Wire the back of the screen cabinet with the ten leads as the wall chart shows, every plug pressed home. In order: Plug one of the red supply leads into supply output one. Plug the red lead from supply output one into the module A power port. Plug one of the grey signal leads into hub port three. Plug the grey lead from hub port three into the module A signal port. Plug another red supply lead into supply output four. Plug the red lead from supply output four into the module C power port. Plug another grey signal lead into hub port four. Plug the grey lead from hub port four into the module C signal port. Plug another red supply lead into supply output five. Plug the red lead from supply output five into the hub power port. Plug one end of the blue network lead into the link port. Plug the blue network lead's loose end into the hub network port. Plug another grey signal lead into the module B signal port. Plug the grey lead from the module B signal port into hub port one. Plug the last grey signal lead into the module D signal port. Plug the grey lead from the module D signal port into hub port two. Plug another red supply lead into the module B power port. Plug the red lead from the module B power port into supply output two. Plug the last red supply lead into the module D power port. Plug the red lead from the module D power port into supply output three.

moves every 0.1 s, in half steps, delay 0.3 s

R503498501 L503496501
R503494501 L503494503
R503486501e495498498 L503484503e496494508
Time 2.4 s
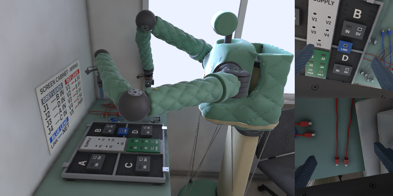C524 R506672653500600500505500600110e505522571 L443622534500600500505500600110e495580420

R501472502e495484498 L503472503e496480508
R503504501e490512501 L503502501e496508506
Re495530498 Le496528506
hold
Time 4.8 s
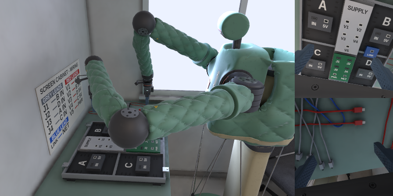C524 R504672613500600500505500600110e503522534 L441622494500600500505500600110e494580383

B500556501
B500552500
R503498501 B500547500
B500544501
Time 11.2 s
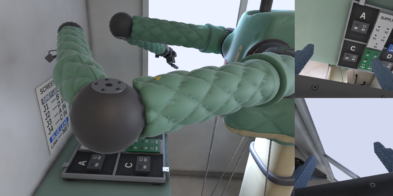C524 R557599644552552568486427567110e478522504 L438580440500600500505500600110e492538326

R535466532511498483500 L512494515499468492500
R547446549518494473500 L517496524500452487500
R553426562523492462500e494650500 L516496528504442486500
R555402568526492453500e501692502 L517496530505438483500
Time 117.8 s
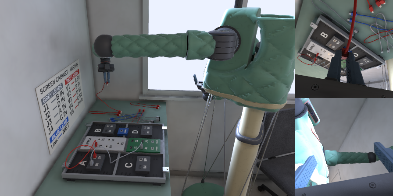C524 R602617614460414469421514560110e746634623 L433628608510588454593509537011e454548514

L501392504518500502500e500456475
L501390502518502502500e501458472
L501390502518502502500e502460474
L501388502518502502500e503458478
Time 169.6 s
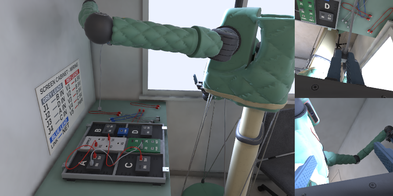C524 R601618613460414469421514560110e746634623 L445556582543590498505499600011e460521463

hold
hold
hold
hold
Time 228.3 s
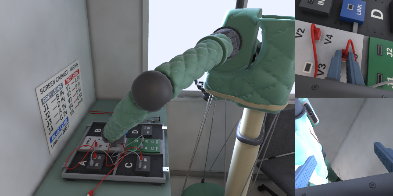C524 R601618614460414469422514560110e745636623 L462684505504572569600501494011e507556391

hold
L504504499
L504502499
L504500499
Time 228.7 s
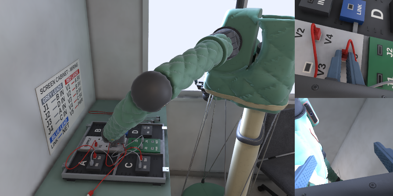C524 R601618613460414468421514560110e745636623 L462684505504572570600500494011e507556391

hold
hold
L504500501498500501510
hold
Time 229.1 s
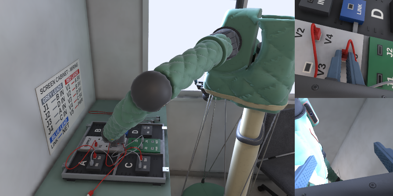C524 R601618613460414469422514560110e745636623 L462684505504572569600500494011e507556391

hold
L503498501498500501500
hold
hold
L502482487
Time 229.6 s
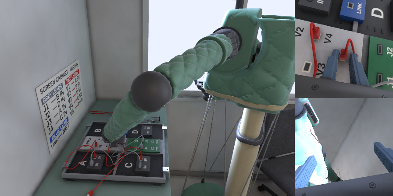C524 R601618613460414468421514560110e745636623 L463684505504573569600500494021e507556391

L500466470
L500452458
L499446456
L499440454
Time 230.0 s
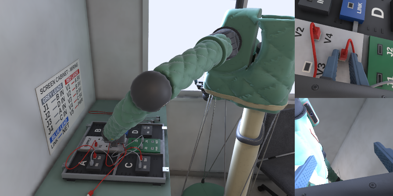C524 R601618613460414469421515560110e745635623 L462683505504573568600500494021e508555391

L499436456
L499424449496504501500
L500420445491508503500
L498436433477522512500e558478471
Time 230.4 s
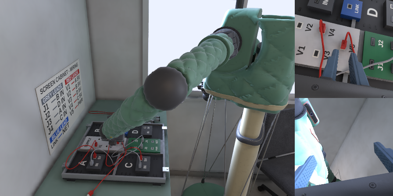C524 R601617613460414468421514560110e746635623 L462673495504573568600500494021e518550384

L495458424459534521500e541486477
L490476417447536523500e528490488
L488482417441532525540
L489490415438528524540
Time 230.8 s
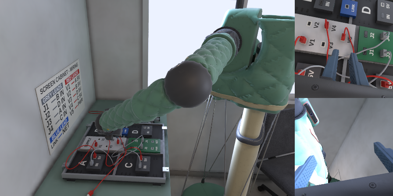C524 R601617613460414468421514560110e745636623 L461659484505578562599503487021e531544376

L487496415436522524540
L487504414433518526540
L486508418433516527530
L486514418433514527500
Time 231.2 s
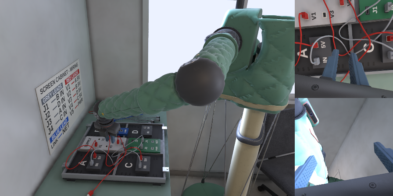C524 R601618613460414468421514560110e745636623 L459655466501596527592509462021e536542374

L486516424435512527500
L488520434442510527500
L490524446450508526500
L495534468470506517500
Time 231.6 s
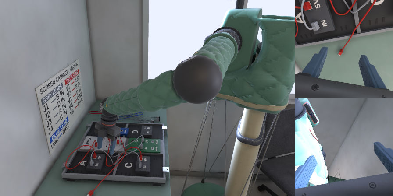C524 R601618613460414469421514560110e745636623 L456657448484597481586504448069e534541375

L502538489
L504526499
L505510502498500501500
hold
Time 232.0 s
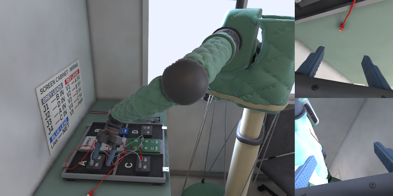C524 R601618613460414469421514560110e745636623 L453663437468582453582500443072e527544378

hold
L493518492500502500460
L481540483500506500460
L469568473500510500460
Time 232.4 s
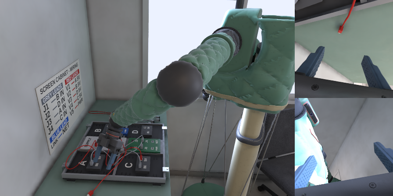C524 R601618613460414468421514560110e745636623 L453666437467581452582499443072e525545379

L463582466501514502460
L462584464501514502472
L469572471500512500500
L480556479500508500500
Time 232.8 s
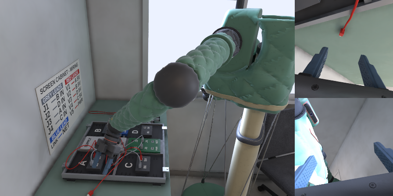C524 R601618613460414469421514560110e745636623 L449674434465581453580499440049e522547381

L492540488
L495532493501502502500
L497528497
L499516498
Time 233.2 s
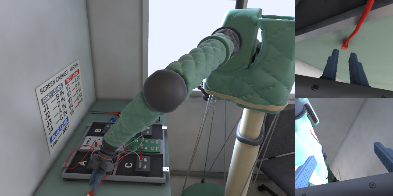C524 R601618613460414468422514560110e745636623 L443689428462581456575499434021e516553385

L502504499
Le494496502
hold
hold
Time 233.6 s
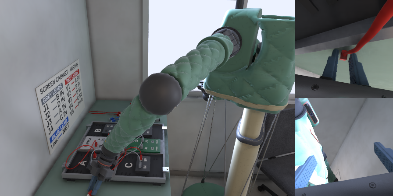C524 R601618613460414468421514560110e745636623 L441697426461581457574500433021e513556387

hold
L503496501500500500479
hold
hold
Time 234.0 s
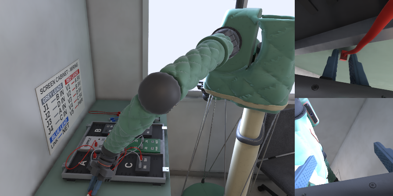C524 R601618613460414468421514560110e745635623 L441697426461581457574500433021e513555387

hold
hold
hold
L503474501
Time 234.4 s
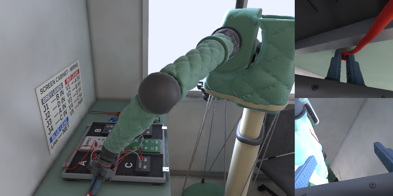C524 R601618613460414468421514560110e745636623 L441697426461581457574500433011e513555387

L503450503
L505424513
L513410525
L534406543510494492500
L556410559519486483500
